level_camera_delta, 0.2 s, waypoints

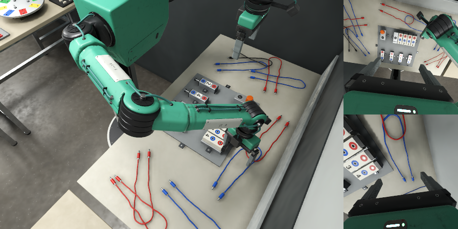R 249 808 380, -2 99 -17, 59 -12 -80, 110. L 231 470 596, 0 100 0, -59 0 -81, 110. Base. Camera 956, 0 82 57, 100 1 0

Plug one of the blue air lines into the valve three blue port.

R480490505500518516500 L500500500500500500500 B500500500
